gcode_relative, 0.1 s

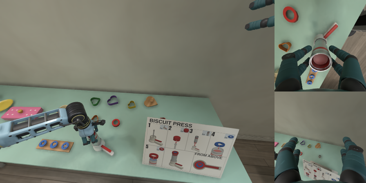R 402 -299 683, 83 23 -50, 22 -97 -9, 112, tips 19 -66 131, 19 66 131, -19 66 131, -19 -66 131. L 373 243 149, 0 0 -100, -98 -22 0, 42, tips 19 29 131, 19 -29 131, -19 -30 131, -19 29 131. Base. Head 0 45. Camera 134 -1 731, 71 0 -71, 0 -100 0

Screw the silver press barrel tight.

T2 G91 G1 X0.1 Y0.0 Z-0.4 A0.0 B0.0 C12.2 S42.2
